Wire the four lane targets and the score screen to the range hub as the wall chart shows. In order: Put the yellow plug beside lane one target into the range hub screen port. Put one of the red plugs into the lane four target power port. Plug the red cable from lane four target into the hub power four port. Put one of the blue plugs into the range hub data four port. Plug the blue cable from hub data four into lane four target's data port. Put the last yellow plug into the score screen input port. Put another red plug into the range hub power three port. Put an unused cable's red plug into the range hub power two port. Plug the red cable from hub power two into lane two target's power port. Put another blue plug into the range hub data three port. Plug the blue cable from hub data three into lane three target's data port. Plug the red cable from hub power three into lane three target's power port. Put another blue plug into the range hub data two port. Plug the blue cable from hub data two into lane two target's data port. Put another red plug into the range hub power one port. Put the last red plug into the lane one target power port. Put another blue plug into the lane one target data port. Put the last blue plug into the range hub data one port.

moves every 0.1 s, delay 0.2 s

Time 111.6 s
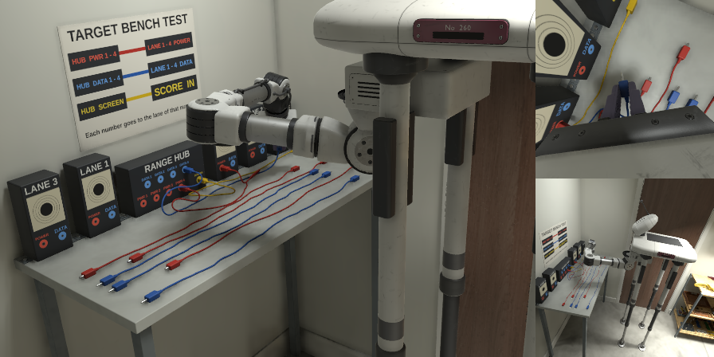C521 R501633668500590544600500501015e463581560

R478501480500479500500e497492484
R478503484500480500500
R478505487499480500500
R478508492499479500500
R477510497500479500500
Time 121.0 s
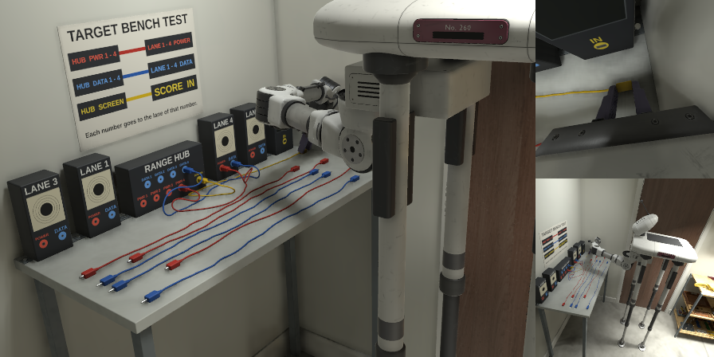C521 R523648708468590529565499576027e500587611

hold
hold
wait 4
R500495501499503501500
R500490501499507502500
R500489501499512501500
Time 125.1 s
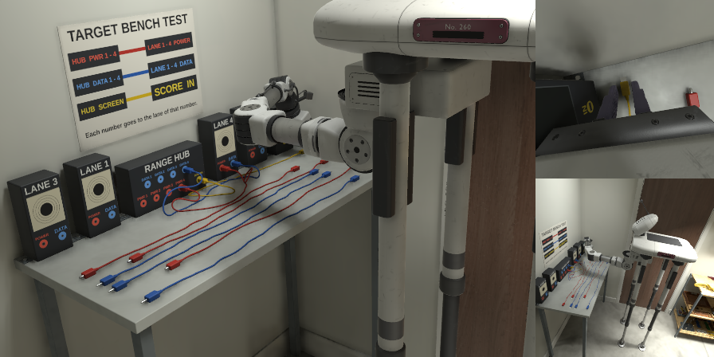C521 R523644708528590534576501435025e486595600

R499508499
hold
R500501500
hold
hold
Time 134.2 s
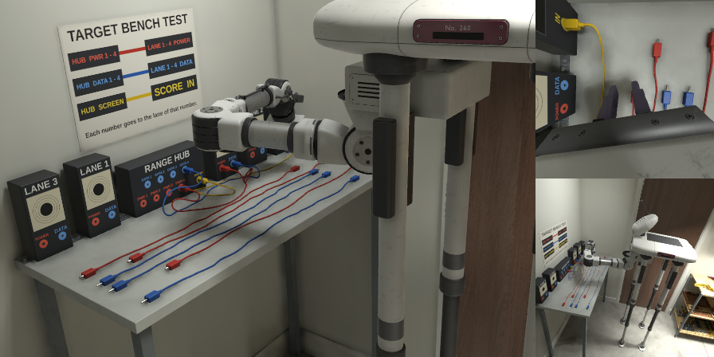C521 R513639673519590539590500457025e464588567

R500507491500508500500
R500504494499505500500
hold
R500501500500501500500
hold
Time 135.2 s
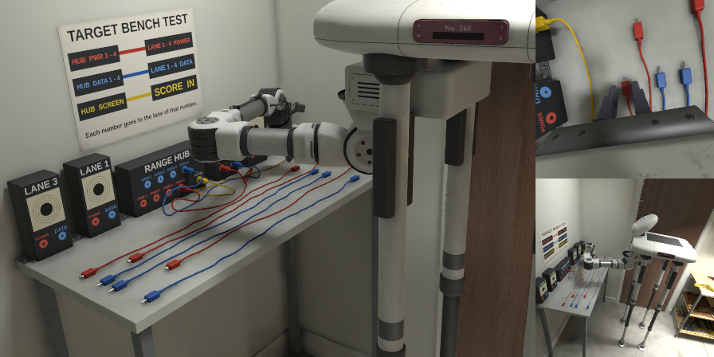C521 R514644668526590535580500440025e463592563

R500515500500502500475
R500509499
R500504499
hold
hold
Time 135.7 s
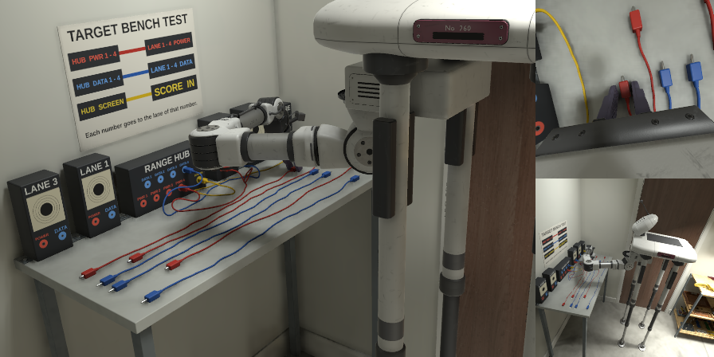C521 R514650668528590534577500436025e463597563

hold
hold
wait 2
R496489499500497500500e499491498
R491476497500494500500e497481494
R482461492500488500500
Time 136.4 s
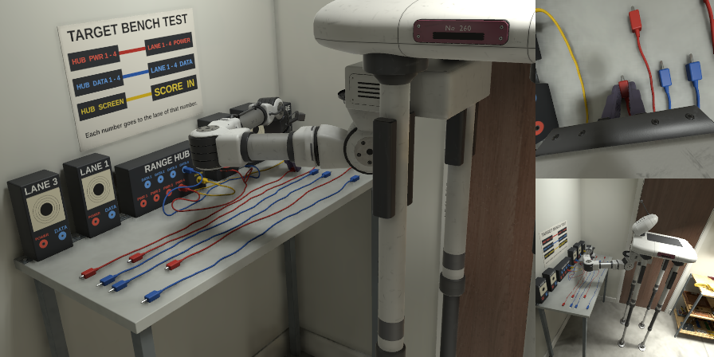C521 R514650667528590534577500436015e463597563

R475456487500483500500
R467457481500480500500
R464466475500480500500e493475464
R461477469500480500500e493480456
R459485465500479500500e495484453
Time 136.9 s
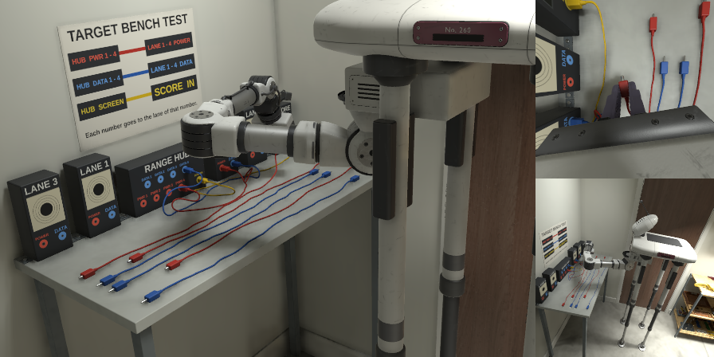C521 R502631661518590540591500458015e461586554

R457494461500479499500e497493450
R456497459499480500500e499495448
R456500457499481500500e502496448
R456500457500480500500e505497449
R455500457500480500500e508497451
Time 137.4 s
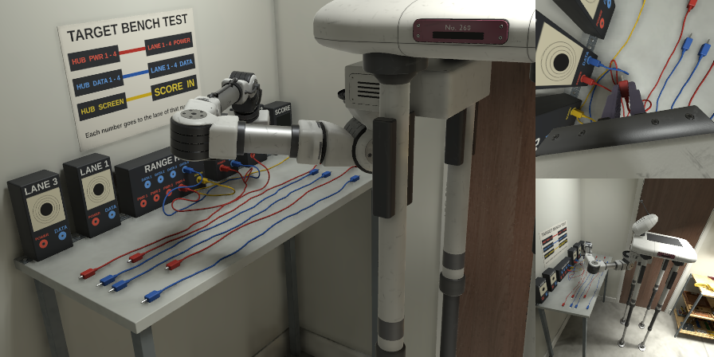C521 R482626642504590544600500492015e459580530

R456500457500480500500e510498453
R456500457499480500500e511499456
R455500458500480500500e513498460
R453501462500480500500e513497467
R452502470500479500500
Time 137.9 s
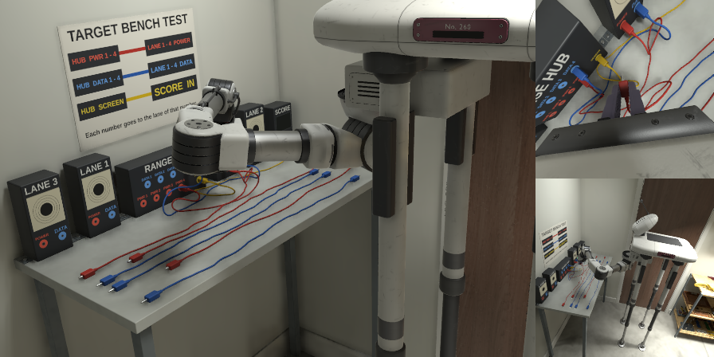C521 R460626619489590542596499527015e464579505

R450503485499479500500
R451508498499479500500
R461519505500480501500
R474529506500481501500e493505516
R488534503500484501500e494508513
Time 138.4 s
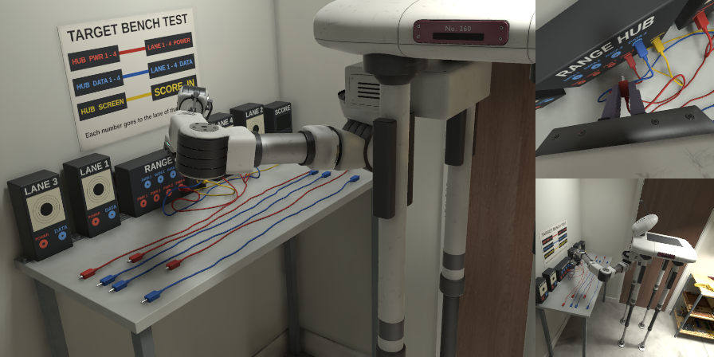C521 R436628609475590535581499559015e467578498

R497532501500487500500e496507508
R501525499500491500500e498508503
R501516499500495500500
R501507500500498500500
hold
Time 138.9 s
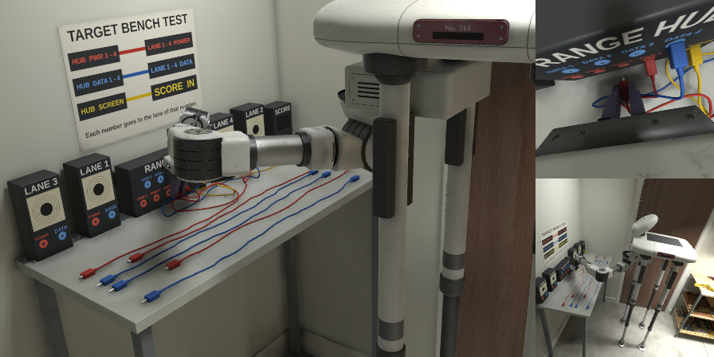C521 R432643610467590529565500576015e465582503

hold
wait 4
R498500506500500501500
R495500511
R494501511501500501500
R493500508
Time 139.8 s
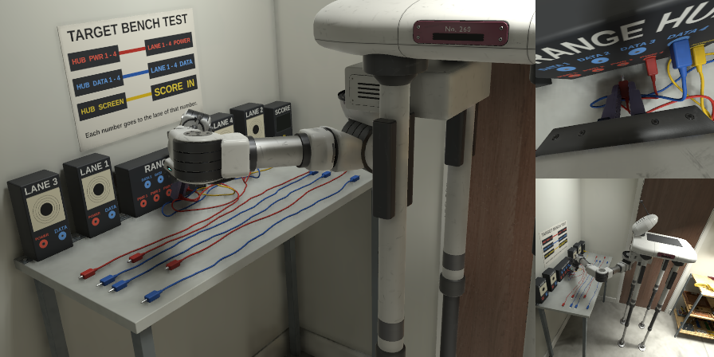C521 R432644610466590528564500577015e464583504

R493500506
R493500507500500501500
R492500507501500501500
R491500508
R492500507
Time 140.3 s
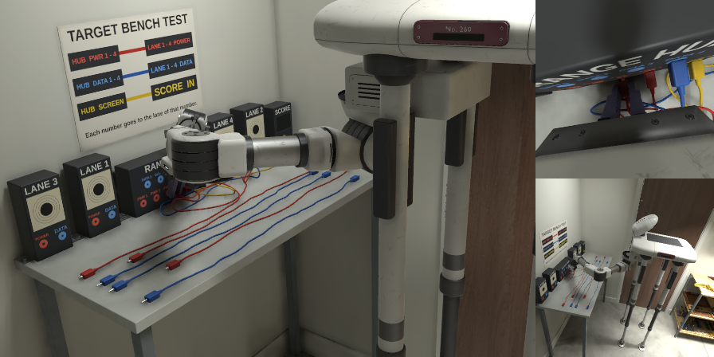C521 R429644614466589529564500577015e463584508

R494500505
hold
hold
R498500502
R501500499501500502500
hold
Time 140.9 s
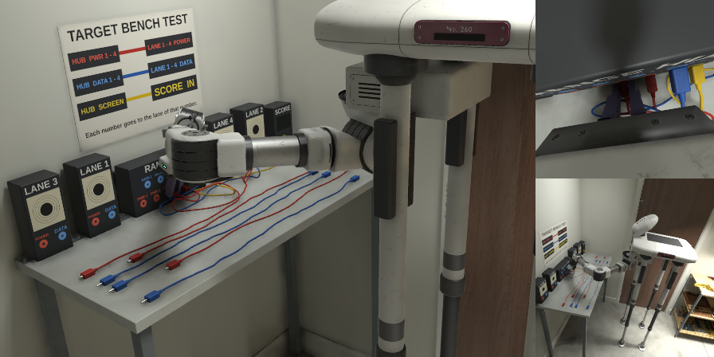C521 R428644615466590528564500577015e462584509

hold
R500500500500500500510
Re500497500
hold
R500500500
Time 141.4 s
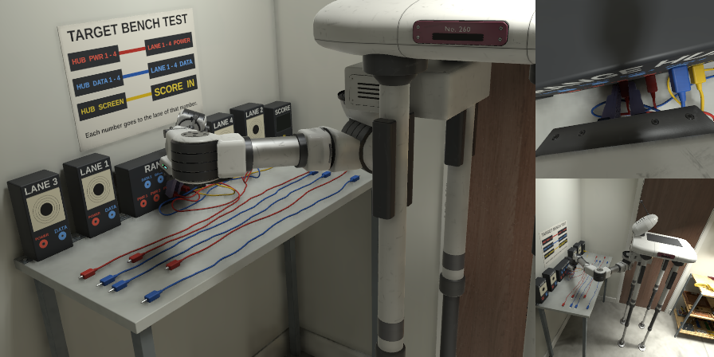C521 R428644615465589529564500577015e462585509

hold
hold
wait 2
R502492496500497500500
R504484490500493500500
R508479480500487500500
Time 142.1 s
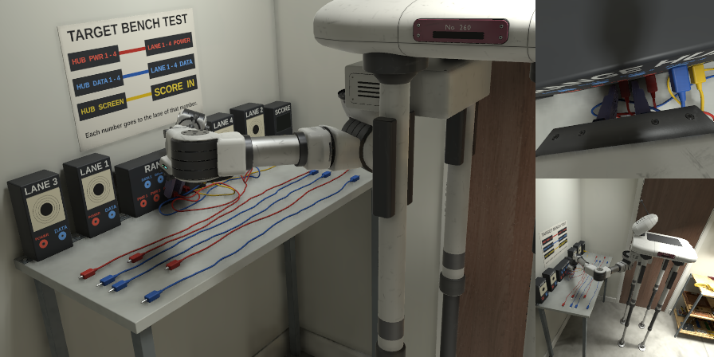C521 R428644615465589529564500577025e463584509

R511481472500483500500e507483484
R511484468500480500500e508483482
R508487467500479499500e508485483
R503490466500479499500e508488484
R498492464500479499500e509489483
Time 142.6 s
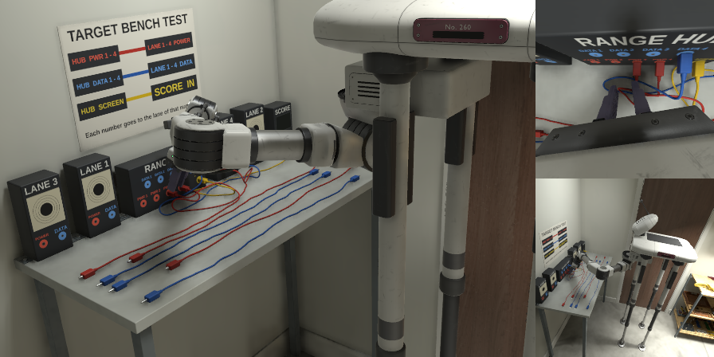C521 R433635604458589519542500591025e465577503

R493496463500479500500e509492484
R489499463500479500500e508496485
R487501463499480500500e507498486
R486501463500480499500e508497486
R486501463500479499500
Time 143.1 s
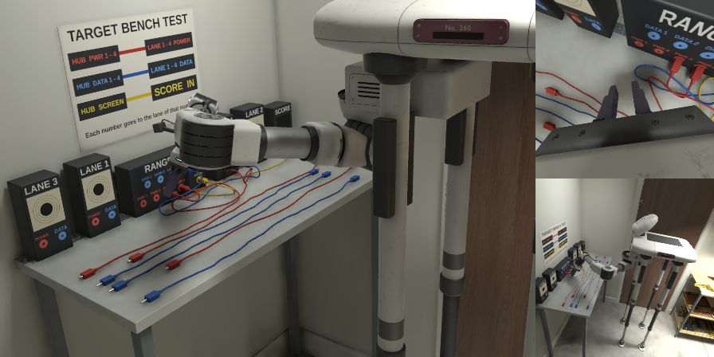C521 R430632585455589503507500600025e470573494

R486501463500479500500
R486501463499479500500
R487502463500479500500e507498489
R487504463500479500500e507498489
R489506463500479500500e507499489
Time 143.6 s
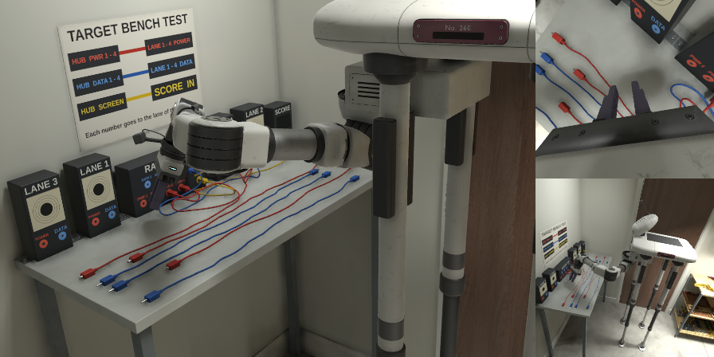C521 R424633567457590487471500596025e474573487

R490510464500480499500
R492512465500480500500
R493515467500480500500
R495516469500481500500
R496515474500484500500
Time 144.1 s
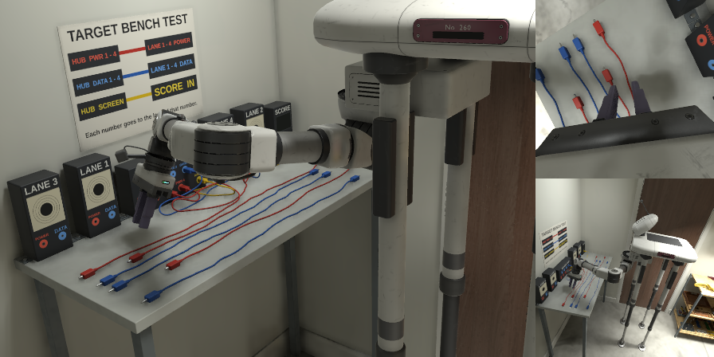C521 R420637548465590474439500580025e477574482

R497513479500487500500e502504496
R498509486500491500500
R499505492500494500500
R500503496
hold
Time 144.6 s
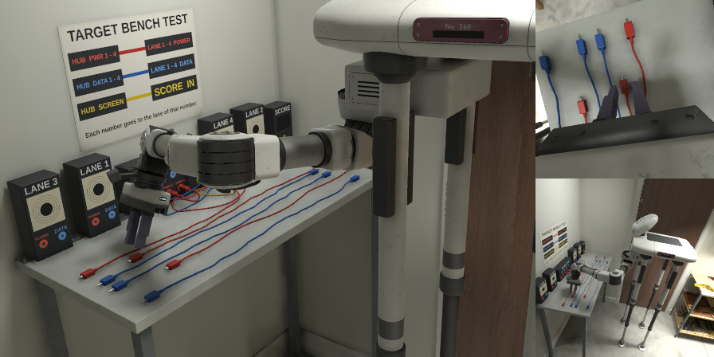C521 R418643538472590466423500563025e479577479

hold
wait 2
R500507500500501500500
R500515500499502500500
R500518500499502499500
R500514501500502500475
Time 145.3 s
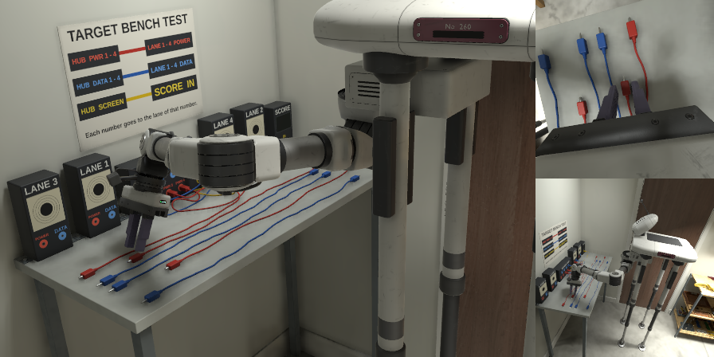C521 R418645537472590466422500563025e479578479

R500508501
R500504500
hold
hold
hold
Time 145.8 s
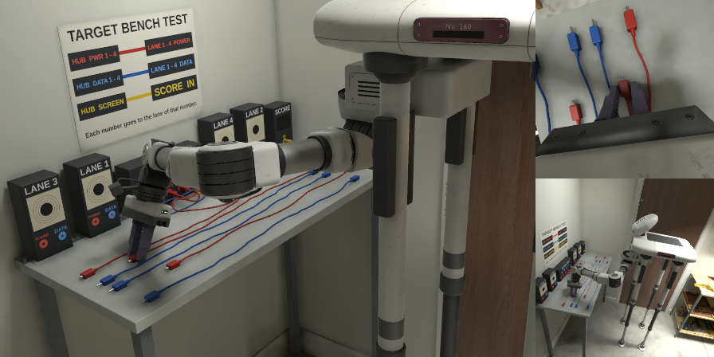C521 R418650537472590466424500564016e479581479

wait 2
R499490503500502500500
R499478506500506500500e502486501
R499467512500512500500e503480501
R499465517500517500500e504480500
R500466522500520500500e503483501
